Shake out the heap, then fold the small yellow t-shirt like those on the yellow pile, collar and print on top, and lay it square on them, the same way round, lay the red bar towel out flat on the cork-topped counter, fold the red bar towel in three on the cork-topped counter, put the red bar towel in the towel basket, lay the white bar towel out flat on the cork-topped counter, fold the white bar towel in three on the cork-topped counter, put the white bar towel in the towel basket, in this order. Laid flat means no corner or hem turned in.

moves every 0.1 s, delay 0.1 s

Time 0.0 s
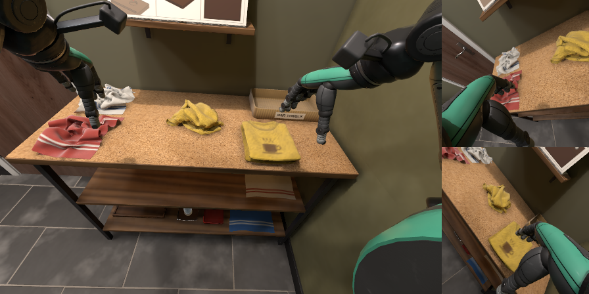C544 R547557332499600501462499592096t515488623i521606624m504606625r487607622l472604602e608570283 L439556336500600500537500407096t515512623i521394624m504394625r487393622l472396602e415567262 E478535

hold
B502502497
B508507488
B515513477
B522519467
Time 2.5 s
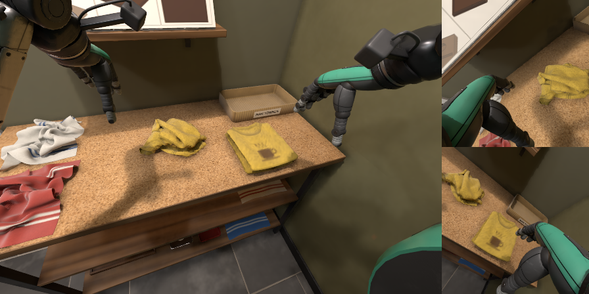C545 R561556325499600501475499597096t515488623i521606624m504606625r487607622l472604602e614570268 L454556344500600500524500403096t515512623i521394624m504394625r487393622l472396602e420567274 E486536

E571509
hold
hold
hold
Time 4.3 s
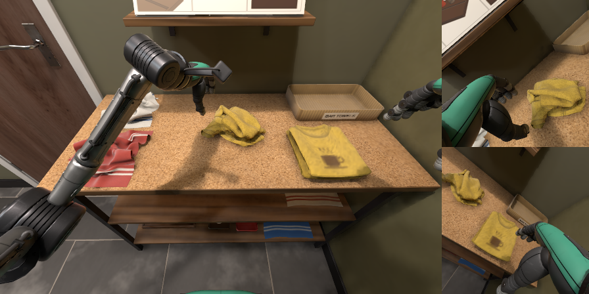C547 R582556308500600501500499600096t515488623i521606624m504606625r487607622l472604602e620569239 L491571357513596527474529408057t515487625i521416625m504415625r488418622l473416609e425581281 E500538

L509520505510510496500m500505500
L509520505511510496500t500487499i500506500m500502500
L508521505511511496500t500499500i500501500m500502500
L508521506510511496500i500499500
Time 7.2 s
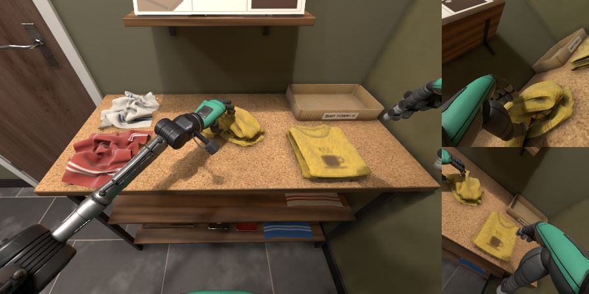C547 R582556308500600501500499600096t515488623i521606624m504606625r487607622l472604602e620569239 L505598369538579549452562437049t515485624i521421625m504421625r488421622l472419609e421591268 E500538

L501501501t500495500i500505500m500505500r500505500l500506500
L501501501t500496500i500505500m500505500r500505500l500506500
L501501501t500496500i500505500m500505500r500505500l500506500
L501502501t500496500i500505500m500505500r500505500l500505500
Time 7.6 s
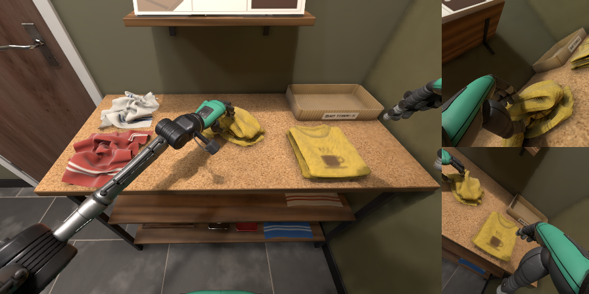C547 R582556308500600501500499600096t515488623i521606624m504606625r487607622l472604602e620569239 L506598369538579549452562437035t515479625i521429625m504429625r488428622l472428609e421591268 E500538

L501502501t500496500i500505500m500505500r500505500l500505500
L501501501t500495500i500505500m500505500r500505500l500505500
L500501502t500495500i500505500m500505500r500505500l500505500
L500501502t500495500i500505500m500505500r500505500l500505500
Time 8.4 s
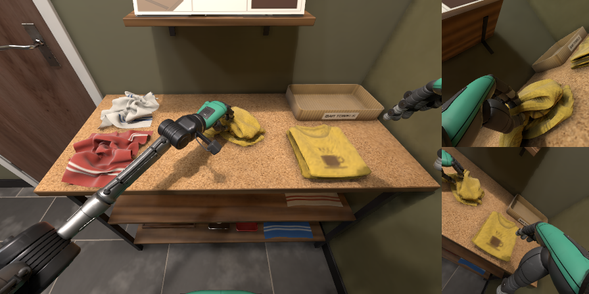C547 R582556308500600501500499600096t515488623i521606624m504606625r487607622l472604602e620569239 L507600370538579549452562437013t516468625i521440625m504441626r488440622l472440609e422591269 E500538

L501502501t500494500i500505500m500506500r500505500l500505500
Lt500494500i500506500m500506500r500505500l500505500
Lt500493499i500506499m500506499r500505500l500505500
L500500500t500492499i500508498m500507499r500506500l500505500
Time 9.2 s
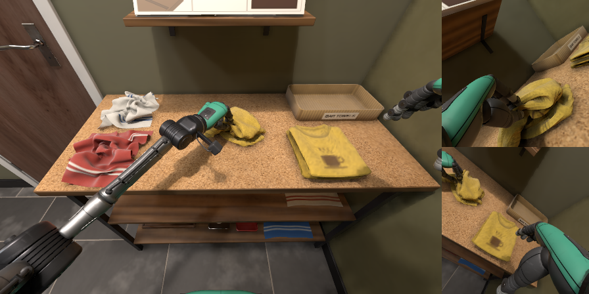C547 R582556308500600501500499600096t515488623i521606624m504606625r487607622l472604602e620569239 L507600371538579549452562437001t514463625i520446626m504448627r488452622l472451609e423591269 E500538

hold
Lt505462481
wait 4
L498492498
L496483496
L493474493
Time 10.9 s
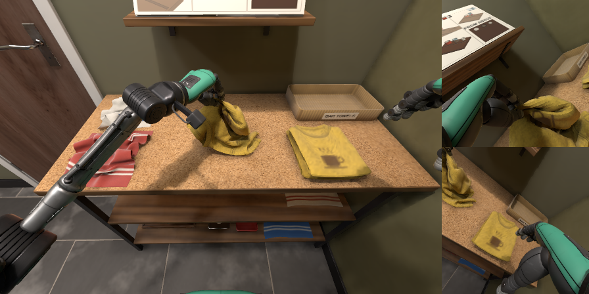C547 R582556308500600501500499600096t515488623i521606624m504606625r487607622l472604602e620569239 L498569361538579549452562438001t515462625i521446627m504448627r488452622l472451609e413584271 E500538

L491466488
L491466488
L491467488
L491467487
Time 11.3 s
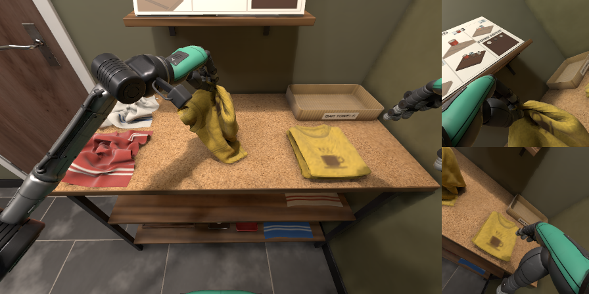C547 R582556308500600501500499600096t515488623i521606624m504606625r487607622l472604602e620569239 L494554355537579549452561438001t515462625i521446627m504448627r488452622l472451609e409580274 E500538

L492468487
L493474490
L495481493
L497490496
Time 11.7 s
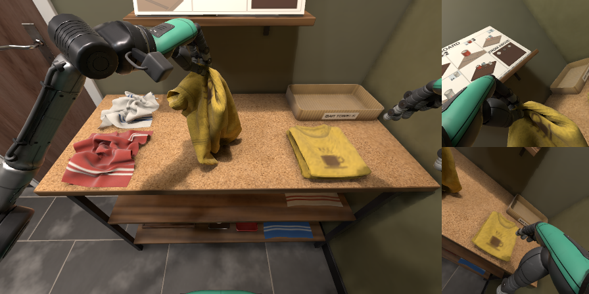C547 R582556308500600501500499600096t515488623i521606624m504606625r487607622l472604602e620569239 L491543351537579549452561438001t515462625i521446627m504448627r488452622l472451609e408575276 E500538

L499496499
hold
hold
hold
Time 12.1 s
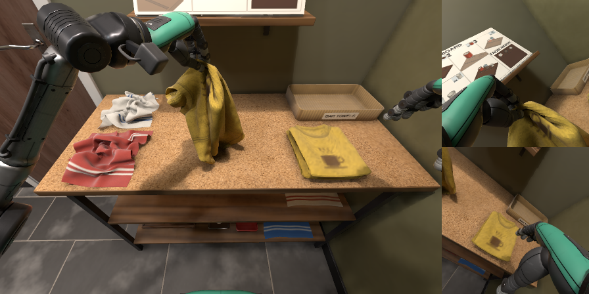C547 R582556308500600501500499600096t515488623i521606624m504606625r487607622l472604602e620569239 L491542350537579549452561438001t515462625i521446627m504448627r488452622l472451609e407575276 E500538

hold
hold
hold
hold
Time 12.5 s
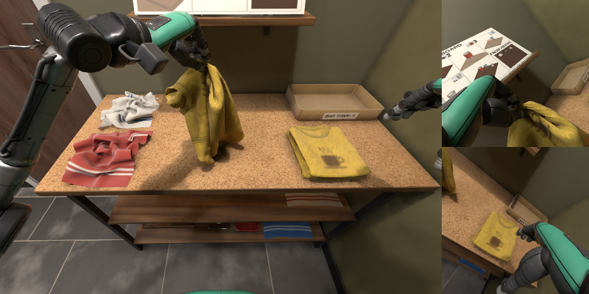C547 R582556308500600501500499600096t515488623i521606624m504606625r487607622l472604602e620569239 L491543350537579549452561438001t515462625i521446627m504448627r488452622l472451609e407575276 E500538

hold
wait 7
R497501503501500504500t500504501i500495501m500495500r500495500l500497502e499501498 L500495499
R493502506501500508500t500510501i500490501m500489500r500489500l500492504e499502497 L500490499500500499500
R489503509501500511500t500511501i500488501m500488500r500488500l500491504e500502496 L500485499
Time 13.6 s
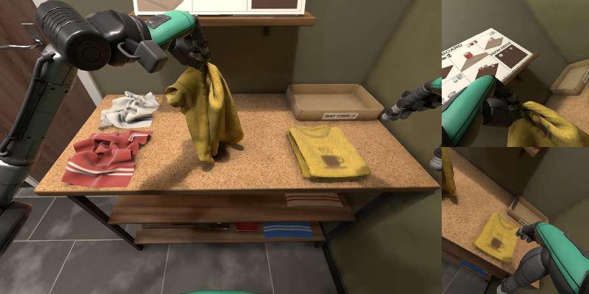C547 R580556309494600501500499600092t515493624i521600625m504601625r488601622l472601604e620570239 L491541350538579549452562438001t515462625i521446627m504448627r488452622l472451609e408574277 E500538

R486504512502500514500t500513500i500488500m500488500r500488500l501492504e499503494 L500482499501500500500
R485505514503501516500t500512500i500489500m500488500r500488500l501494503e498505493 L500481499501500500500
R486505513503501516500t500504500i500499500m500499500r500494500l500494502e495511495 L500480499501500499500
R485505512502500516500t501516500i500492500m500495500r500496500l500493502 L500480499e500489508
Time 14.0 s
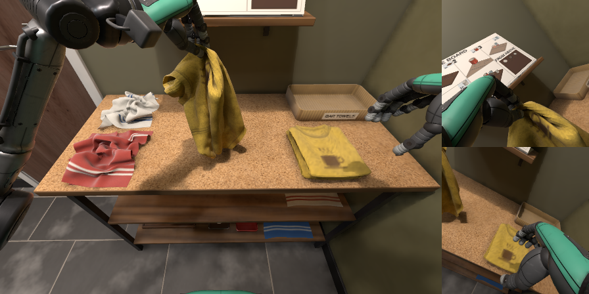C548 R573558315472596504501496600065t515507624i521587626m504587625r488587622l473591609e619572236 L491533350538578550452563438001t515462625i521446627m504448627r488452622l472451609e409570281 E500538

R485505513502500516500t500501500i500500499m500499500l500499500 L500480499
R485505514503501516500t500512499i500493499m500495499l500500499 L499481499
R485506513503501516500t499496500i500501500m500498500 L500481498501500499500
R485506513502501516500l500498500 L500480498
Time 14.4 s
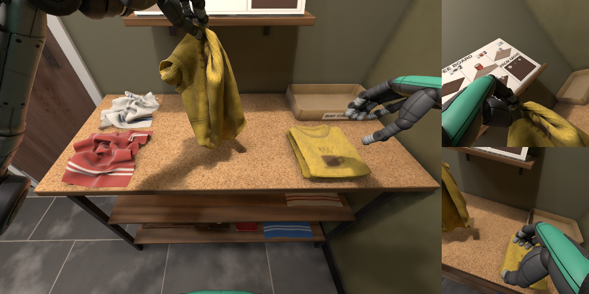C548 R567560320453588507502493600054t515515624i521583625m504585625r488585622l474584611e615577237 L491525350539578550453563439001t515462625i521446627m504448627r488452622l472451609e409566283 E500538

R485506513502500516500t500494500l499503499 L500480499
R485506513502500516500 L500480499
R485507513502501516500 L500481499501500499500
R484507513503501516500l499505498 L500480498
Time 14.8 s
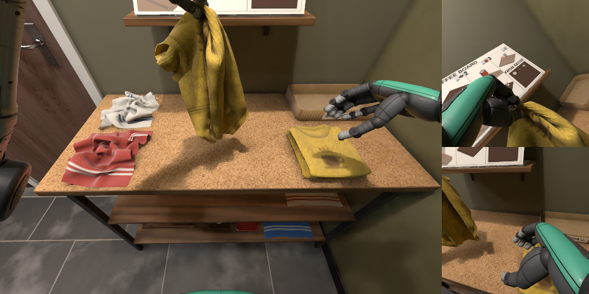C548 R558562327431571510505491600060t515509624i521584625m504584625r488585622l474583611e607588237 L491516349539577551453564439001t515462625i521446627m504448627r488452622l472451609e411560287 E500538

R484507513503501516500 L500481498
R484506512502501516500 L499480499
R484506513502500516500 L500480499501500499500
R484507513502500516500 L500481499
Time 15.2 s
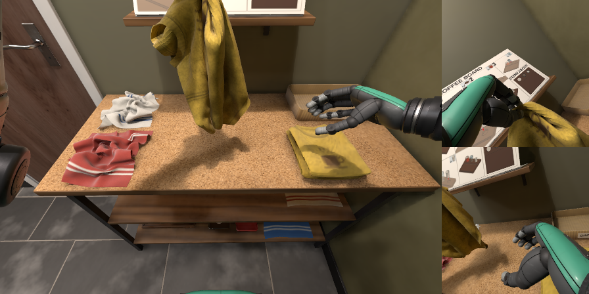C548 R552564332417555512507490599060t515509624i521584625m504584625r488585622l474583611e600594236 L491509349540576551454565440001t515462625i521446627m504448627r488452622l472451609e413556290 E500538

R484507513502501516500 L500481499
R484507513502501516500 L500480498501500500500
R484507513502501515500 L499480498501500499500
R483507512502501515500 L500481499501500499500
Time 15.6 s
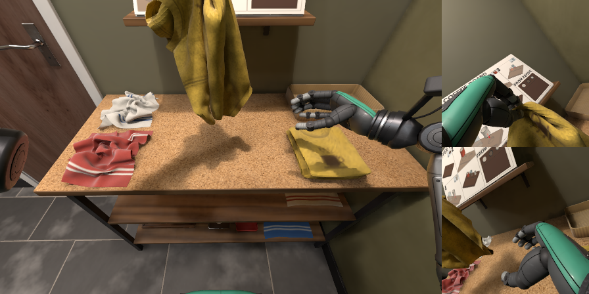C548 R544566338407533513510489599060t515509624i521584625m504584625r488585622l474583611e590600236 L491501348540575552454566440001t515462625i521446627m504448627r488452622l472451609e415551292 E500538

R483507512502501515500 L500482499
R487506510502501513500 L500485499501500500500
R490504507501500509500 L500488499
R495502504501500505500
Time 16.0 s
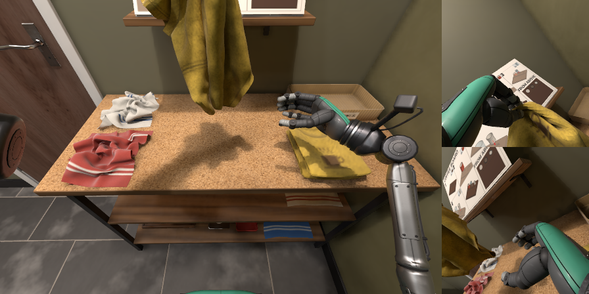C548 R537568343402512515513489598060t515509624i521584625m504584625r488585622l474583611e578605237 L491493348541574553454567441001t515462625i521446627m504448627r488452622l472451609e417545294 E500538

L500498499
hold
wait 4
R501499499
hold
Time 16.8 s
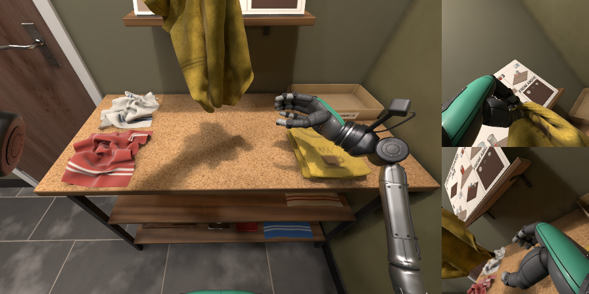C548 R537568343402510515514488598060t515509624i521584625m504584625r488585622l474583611e577605237 L491493348541574553454567441001t515462625i521446627m504448627r488452622l472451609e417545294 E500538

hold
hold
R495499504501496503500t500505500i500495500m500495500r500495500l499502498
R489498509503492506500l499496498
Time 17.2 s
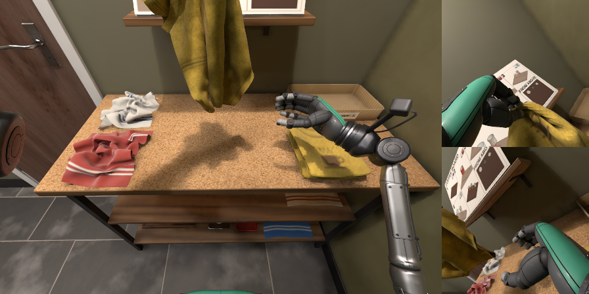C547 R536568344401509513512488599058t515510624i521584625m504583625r488584622l473584611e576605238 L491493348541574553454567441001t515462625i521446627m504448627r488452622l472451609e417545295 E500538

R484497513505489508500t500505500i500495500m500495500r500495500
R481496515506488509500t500501500i500499500m500499500r500496500l499498499e489496527
R479496514506488509500t500509499i500495499m500498499l500499500e494494527
R479496512506489509500t500501500i500498500m500498500e498493524
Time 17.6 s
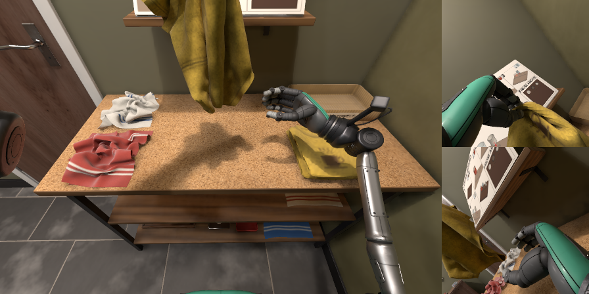C547 R529566349400497497498481598049t515515624i521579625m504579625r488579622l472580609e573604246 L491493348541574553454567441001t515462625i521446627m504448627r488452622l472451609e417545294 E500538

R480497509504491507500t500507500i500496500m500497500e499494519
R481497507503494505500t500498500i500500501m500499500e496495514
R482497504502497503500l500501500e498497508
R482496501i500501500e503498504
